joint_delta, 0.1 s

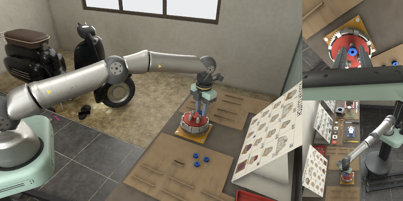R joints -9 76 -32 30 32 78 159, 774 12 886, 0 0 -100, 25 -97 0, 28. Torso joints 542. Base. Camera 289 -691 1506, 28 78 -56, 94 -35 -3

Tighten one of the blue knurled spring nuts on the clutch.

R506498527500474495294500 B500500500
